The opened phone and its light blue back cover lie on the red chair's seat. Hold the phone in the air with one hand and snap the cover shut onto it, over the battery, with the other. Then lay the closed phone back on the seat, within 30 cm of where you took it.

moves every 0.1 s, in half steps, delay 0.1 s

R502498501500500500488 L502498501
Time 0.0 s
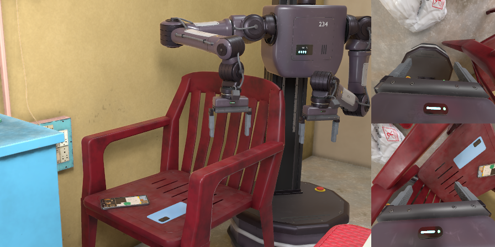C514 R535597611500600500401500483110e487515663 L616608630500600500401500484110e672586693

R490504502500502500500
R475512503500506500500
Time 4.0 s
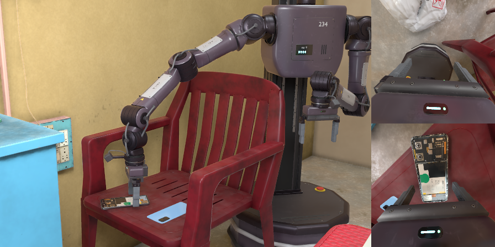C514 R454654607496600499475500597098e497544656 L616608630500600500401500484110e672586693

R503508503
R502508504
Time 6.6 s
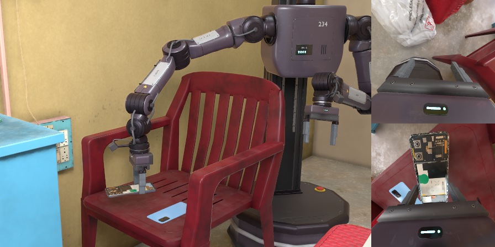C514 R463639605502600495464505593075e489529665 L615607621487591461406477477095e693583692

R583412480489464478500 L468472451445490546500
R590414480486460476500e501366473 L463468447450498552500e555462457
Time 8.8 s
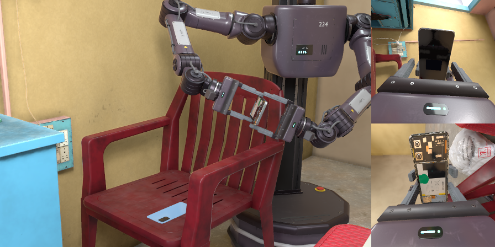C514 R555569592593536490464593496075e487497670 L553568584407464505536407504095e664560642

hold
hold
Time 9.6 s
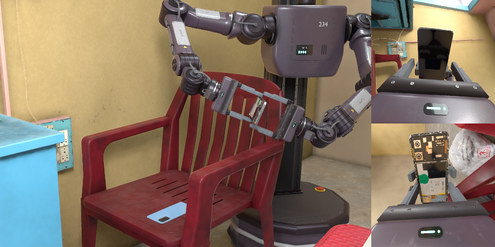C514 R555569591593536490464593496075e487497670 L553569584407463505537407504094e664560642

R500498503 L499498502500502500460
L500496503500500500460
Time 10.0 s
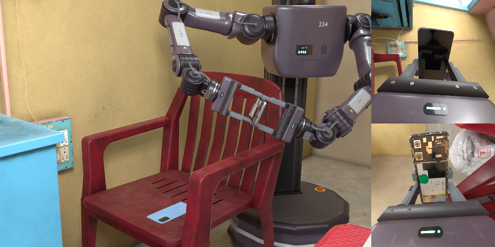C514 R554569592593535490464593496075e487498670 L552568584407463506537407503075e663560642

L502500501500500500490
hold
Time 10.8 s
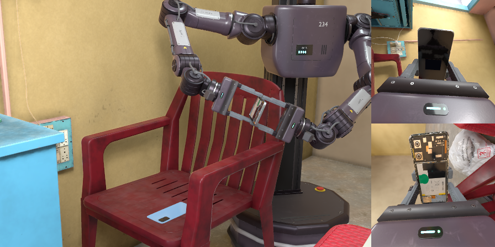C514 R554570591593536490464593496075e487497670 L552568584407463506537407503075e663559641

L502498501
L502498501498498499500
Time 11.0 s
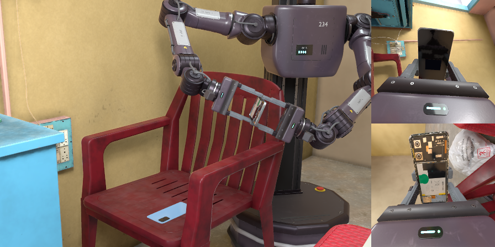C514 R554570591593536489464593497075e487497670 L552568584407463506538407503075e663559641

hold
hold
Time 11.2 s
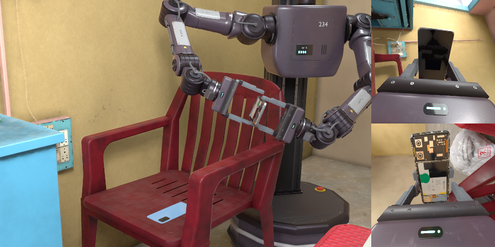C514 R555569592593536490464593496094e487497670 L552569583407463505537407504075e663560642

R490500502
R472502506500502503500
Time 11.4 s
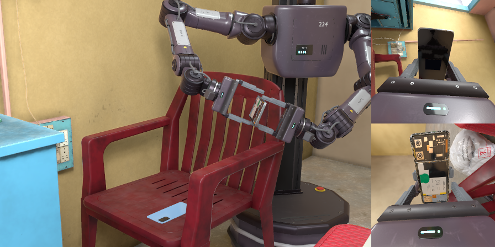C514 R554569592593536490464593496094e487497670 L552569583407463505537407504075e663560642

R448518507501508511500
R427544508501518521500
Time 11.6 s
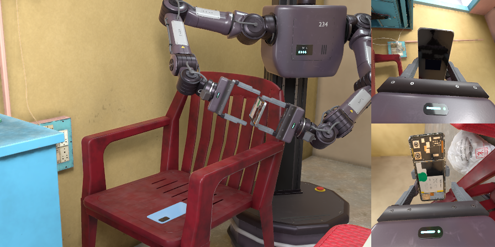C514 R550570592592537488462592497094e487496671 L552569583407463505537407504075e663560642

R413572509503530531500
R408588509504538539500
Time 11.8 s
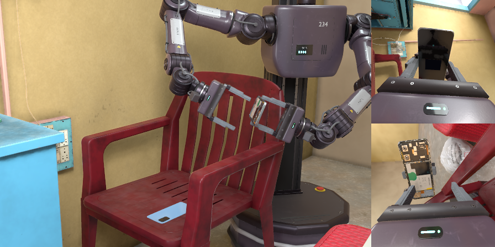C514 R538579593584549478450587504094e488491673 L552569584407463506537407504075e663560642

R409594504506540543500
R410598500506542546500
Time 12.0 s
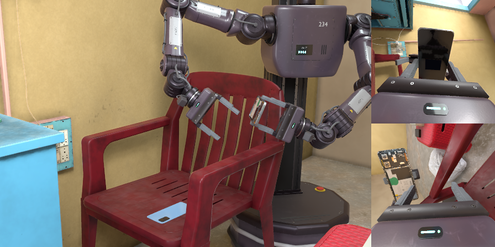C514 R528590593571563467438577514094e489489673 L552569584407463506537407504075e663560642

R414598498508542547500
R418596496508540547500
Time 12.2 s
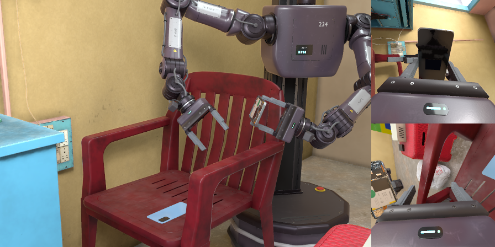C514 R518601593552575459429564527094e489489673 L552569583407463505537407504075e663560642

R419592492510538549500
R421592490511538550500
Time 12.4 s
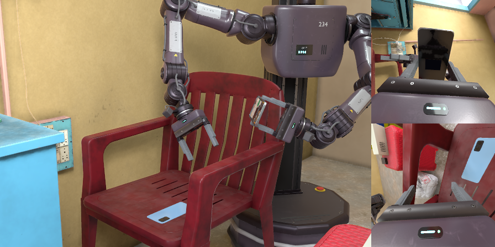C514 R511609592537582456424554537094e489491672 L552569583407463505537407504075e663560642

R425592488511536553500
R426592487513532554500
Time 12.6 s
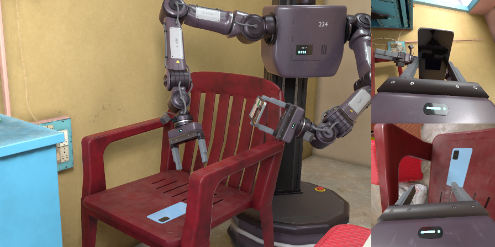C514 R502620591514589457422537550094e488496670 L552569583407463505537407504075e663560642

R433592485515528548500
R444596483513524541500
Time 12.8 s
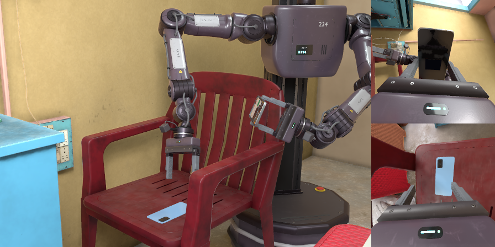C514 R492633589487592463423514562094e487513665 L552569584407463505537407504075e663560642

R464584487510516529500
R487562494506508515500
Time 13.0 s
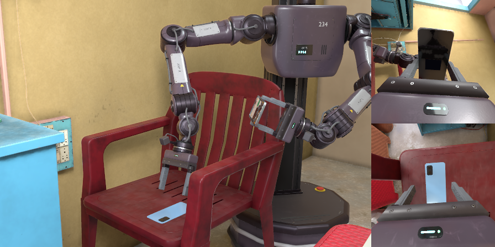C514 R488641587476591467426504567094e488521663 L552569583407464505537407504075e663560642

R497536497
hold
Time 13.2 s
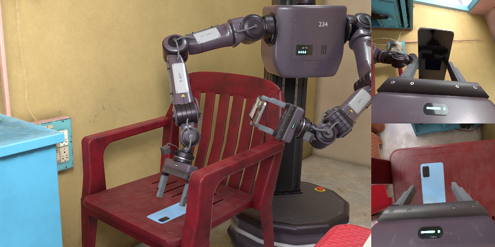C514 R486648587471591469427500568094e490531661 L552569583407463506537407504075e663560642

R502500501
hold
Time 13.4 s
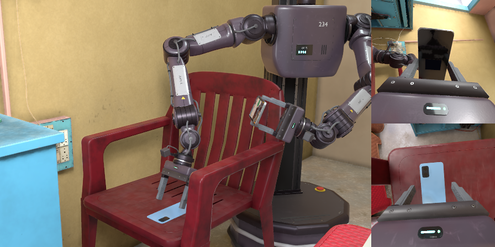C514 R486648587471591469427500569094e490531661 L552569583407463506537407504075e663560642

hold
hold
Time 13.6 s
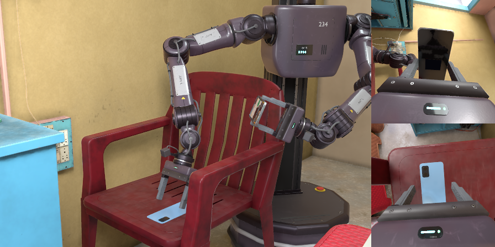C514 R486648587471591469427500569094e490531661 L552569584407463506537407504075e663560642

hold
R503496500
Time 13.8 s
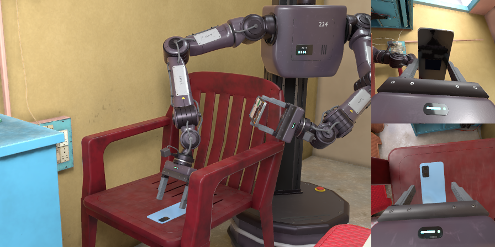C514 R486648587471591469427500569094e490531661 L552569583407463506537407504075e663560642

hold
hold
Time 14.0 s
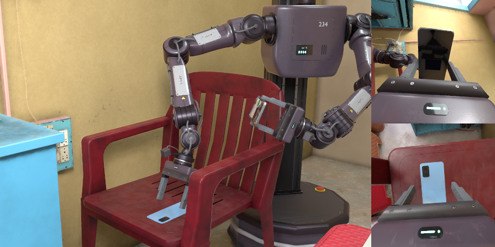C514 R486648587471591469427500569094e490531661 L552569584407463506537407504075e663560642

hold
R503512500
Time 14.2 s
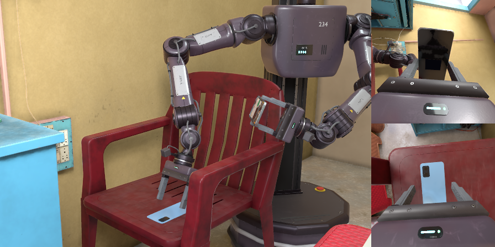C514 R486648587471591469427500569094e490531661 L552569583407463506537407504075e663560642

R504526498
R504530501
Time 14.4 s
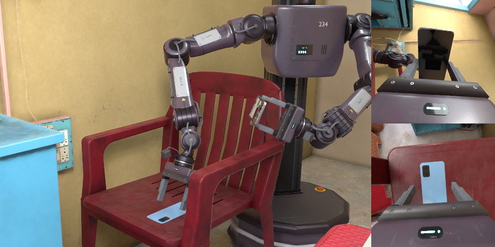C514 R487651586471591469427500568094e491534660 L552569584407463506537407504075e663560642

R504524501
R502518501
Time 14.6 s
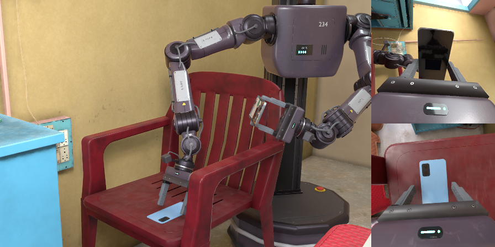C514 R487654586471591469427500569094e492535660 L552569583407463506537407504075e663560642

R500510500
hold
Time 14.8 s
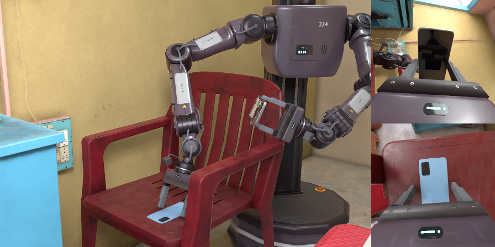C514 R487655586471591469427500569094e493537660 L553568584407463506537407504075e663559642

R500506500500500500500
hold
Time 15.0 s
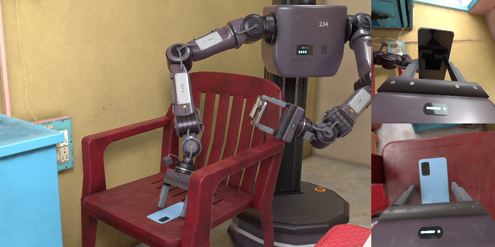C514 R487655586471591469427500569094e493537660 L553569584407463506537407504075e663559642

hold
R499506502500500500492
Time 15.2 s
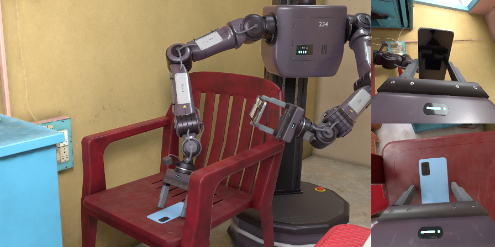C514 R487655586471591469427500569094e493537660 L553569584407463506537407504075e663559642

hold
hold
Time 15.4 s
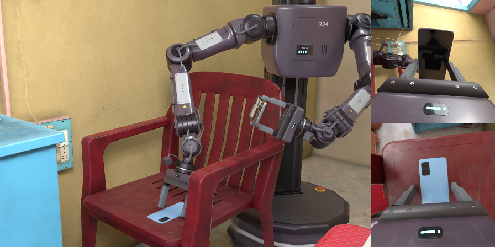C514 R487655586471591469427500569091e493537660 L553569584407463506537407504075e663559642

R500506500500500500492
R500506500500500500492
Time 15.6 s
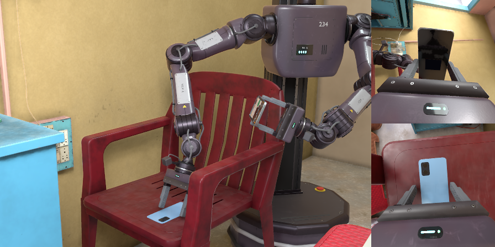C514 R487655586471591469427500569084e493537660 L553569584407463506537407504075e663559642

R500506500500500500492
R500506503500500500492
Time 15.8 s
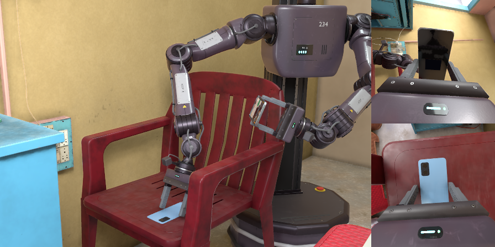C514 R487655586471591469427500569076e493538660 L552569584407463506537407504075e663559641

R500506503500500500492
hold
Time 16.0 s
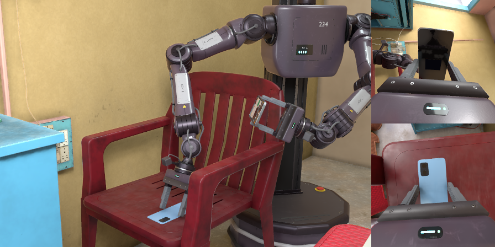C514 R487655586471591469427500569074e493538660 L552569584407463506537407504075e663559641

hold
R502506504500500500492
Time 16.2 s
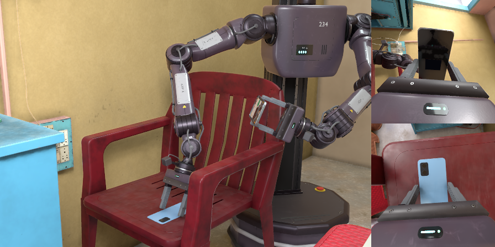C514 R487655586471591469427500569074e493538660 L552569584407463506537407504075e663559641

R502500504
R503490505
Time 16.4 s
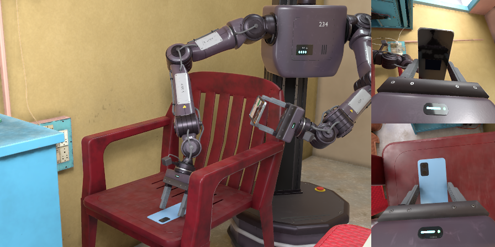C514 R487655586471590469427500569074e493537660 L552569584407463506537407504075e663559641

R505472504
R507450503498498496500
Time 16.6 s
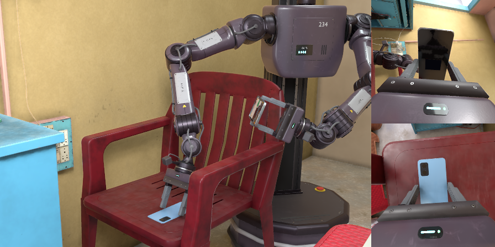C514 R487653586471591469427500569074e492535660 L552569583407463506537407504075e663560642

R517424508493494487500
R530404511488490477500
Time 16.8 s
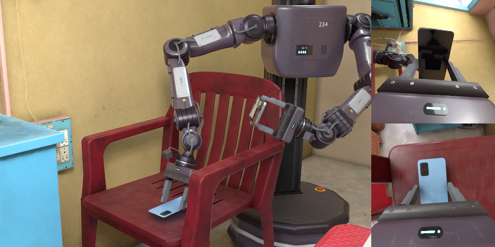C514 R489648587474591468427503568074e491532661 L552569583407463506537407504075e663560642

R545390511484484466500
R560386512479478455500
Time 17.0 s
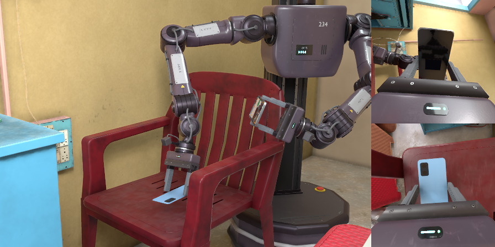C514 R494633588489591460424518562074e487513665 L552569584407463506537407504075e663560642

R569384510478474451500
R575384506476472450500
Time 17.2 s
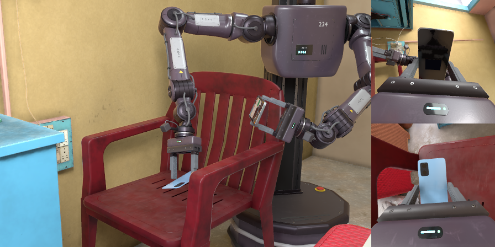C514 R499624589504589454423532556074e487505666 L552569584407463506537407504075e663560642

R577384500474470449500
R578384499474470449500
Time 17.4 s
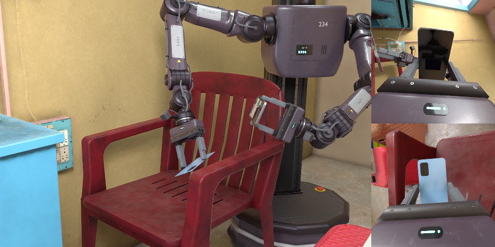C514 R507611589525582448426551544074e488493668 L553569584407463506537407504075e663560642

R583384495475470452500
R584386491475470454500
